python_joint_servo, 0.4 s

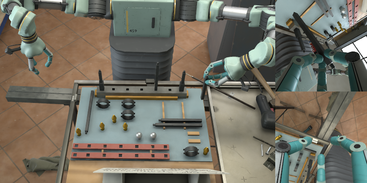R joints 141 72 -120 109 -117 130 -5, 376 -423 246, 0 0 -100, -99 10 0, 46, tips 0 -31 147, 27 16 147, -26 15 147. L joints 119 68 -109 96 -62 95 -12, 434 273 261, -8 -74 -67, 99 -13 4, 6, tips 0 16 144, -3 -5 140, -11 -3 145. Torso joints 386. Base. Camera 1276 20 1186, -64 -2 -77, -4 100 0
right.servo_j([2.469, 1.256, -2.096, 1.905, -2.035, 2.266, -0.095])
right.gripper.move(0.046)
right.move_thumb(0.000, -0.031, 0.147)
right.move_index(0.027, 0.016, 0.147)
right.move_middle(-0.026, 0.015, 0.147)
left.servo_j([2.080, 1.184, -1.908, 1.669, -1.086, 1.658, -0.216])
left.gripper.move(0.006)
left.move_thumb(0.000, 0.016, 0.144)
left.move_index(-0.003, -0.005, 0.140)
left.move_middle(-0.011, -0.003, 0.145)
torso.move(0.386)
base.move(0.000, 0.000, 0.000)

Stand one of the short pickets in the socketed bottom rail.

right.move_thumb(0.000, -0.032, 0.147)
right.move_index(0.026, 0.016, 0.147)
right.move_middle(-0.026, 0.016, 0.147)
left.servo_j([2.075, 1.048, -1.903, 1.651, -1.163, 1.841, -0.519])
left.gripper.move(0.018)
left.move_thumb(-0.001, -0.007, 0.131)
left.move_index(-0.020, 0.011, 0.122)
left.move_middle(0.019, 0.011, 0.121)
base.move(0.000, 0.000, 0.001)
